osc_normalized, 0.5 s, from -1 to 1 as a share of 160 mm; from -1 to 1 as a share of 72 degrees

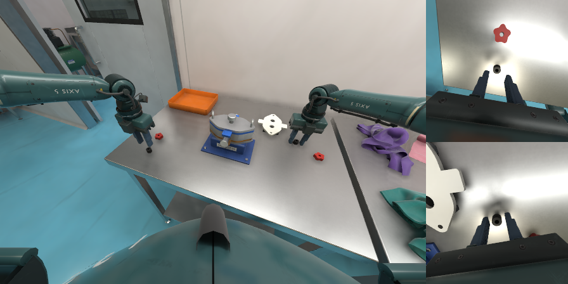R 543 -355 13, 0 0 -100, -26 -97 0, 34. L 496 259 58, 0 0 -100, -35 -94 0, 34. Base. Head 0 45. Camera 111 0 436, 71 0 -70, 0 -100 0

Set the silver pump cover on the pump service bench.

[-0.013, 0.282, 0.422, 0.001, -0.001, -0.022, 0.17, 0.000, 0.000, 0.000, 0.000, 0.000, 0.000, 0.39, 0.000, 0.000, 0.000, 0.000, 0.000]
